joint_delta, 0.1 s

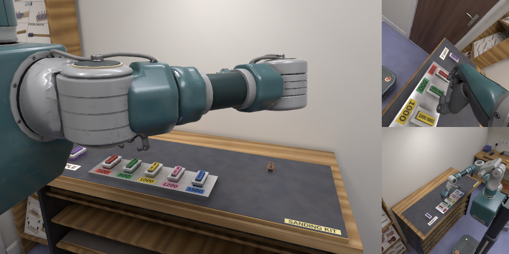R joints 89 44 -101 116 99 -45 -25, 420 11 90, 0 1 -100, -1 100 1, 27, tips 16 18 107, 16 76 108, 6 43 73, -10 40 64, -22 40 57. Torso joints 710. Base. Camera -244 -396 456, 89 29 -36, 32 -95 1

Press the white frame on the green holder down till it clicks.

R539512520534525472530501t500499500i500500500m500500500r500500502l500500500 T505 B500500500
